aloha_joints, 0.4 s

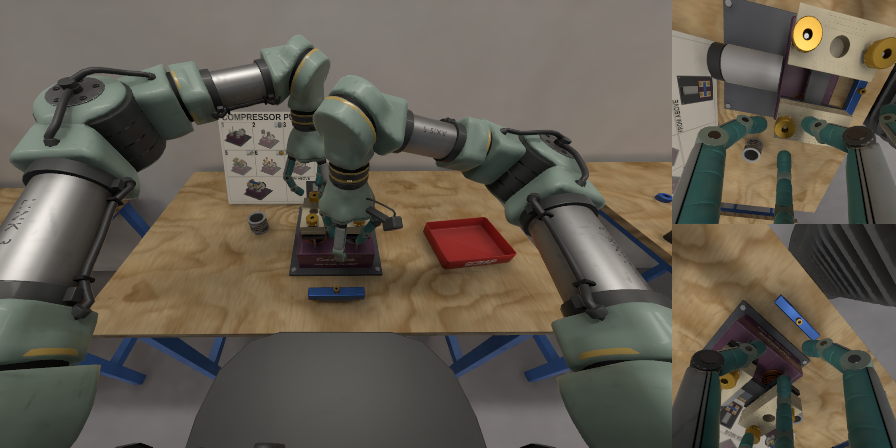R joints 93 16 -74 111 -130 132 123, 401 -18 183, 1 0 -100, -26 96 0, 47, tips 0 -32 146, 28 16 147, -27 16 146. L joints 106 15 -94 77 -113 115 -115, 549 55 204, 0 0 -100, -75 -67 0, 45, tips 0 31 147, 27 -15 146, -27 -15 146. Torso joints 293. Base. Head 0 45. Camera 108 0 530, 70 0 -71, 0 -100 0
[1.852, 0.268, -1.636, 1.341, -1.976, 2.008, -2.005, 0.32, 0.000, 0.031, 0.147, 0.027, -0.015, 0.146, -0.027, -0.015, 0.146, 1.628, 0.274, -1.288, 1.945, -2.263, 2.308, 2.155, 0.33, 0.000, -0.032, 0.146, 0.028, 0.016, 0.147, -0.027, 0.016, 0.146, 0.293, 0.000, 0.000, 0.000, 0.001, 0.787]

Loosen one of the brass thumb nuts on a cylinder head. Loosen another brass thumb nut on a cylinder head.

[1.853, 0.268, -1.636, 1.341, -1.976, 2.008, -2.006, 0.32, 0.000, 0.030, 0.146, 0.027, -0.015, 0.146, -0.027, -0.015, 0.146, 1.625, 0.314, -1.227, 1.759, -2.417, 2.465, 2.755, 0.34, 0.000, -0.032, 0.146, 0.027, 0.016, 0.147, -0.027, 0.016, 0.146, 0.293, 0.000, 0.000, 0.000, 0.003, 0.785]
